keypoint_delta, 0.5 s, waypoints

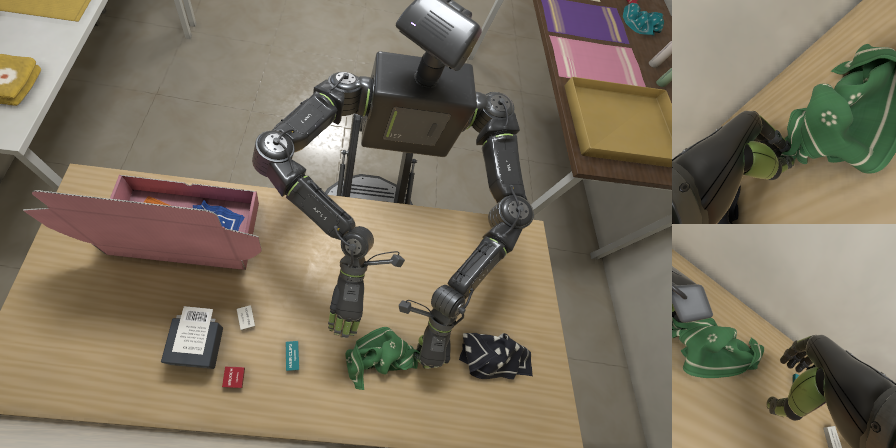R 127 954 183, -3 98 -18, -9 -18 -98, 55, tips 15 12 124, 21 82 125, 4 82 126, -13 82 121, -28 84 109. L 339 1064 108, 1 100 0, 9 0 100, 0, tips 14 -38 125, 22 -50 126, 4 -49 126, -13 -48 121, -28 -49 110. Base. Camera 1082, 9 90 42, 100 -10 0

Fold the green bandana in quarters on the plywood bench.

R491499511498499497507498497t500500500i500500501m500500500r500500500l500500500 L502482503t505466483i497519491m501511494r500501500l500500500 B500500500
